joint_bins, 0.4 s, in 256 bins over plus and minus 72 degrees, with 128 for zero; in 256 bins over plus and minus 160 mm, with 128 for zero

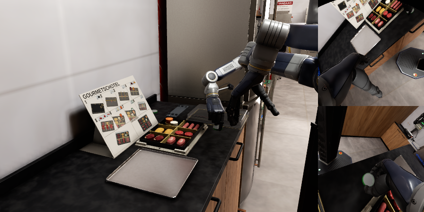R joints 95 82 -114 113 112 -63 -85, 275 -266 54, 0 0 -100, -4 100 0, 26, tips 15 19 124, 15 76 126, 6 44 68, -9 40 60, -21 39 55. L joints -61 97 58 125 -99 -114 -100, 303 185 272, -30 22 -93, -76 53 37, 96, tips 15 12 123, 21 -106 124, 4 -106 125, -13 -107 122, -28 -104 102. Torso joints 671. Base. Camera 624 888 549, -5 -95 -31, -100 7 -3

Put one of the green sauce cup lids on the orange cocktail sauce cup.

131 131 139 116 134 136 151 29 128 128 128 128 128 128 128 128 125 127 129 127 128 129 127 128 128 128 128 128 128 128 255 128 128 128 128 128 128 128 128 128 128 128 128 128 128 128 128 128 128 128
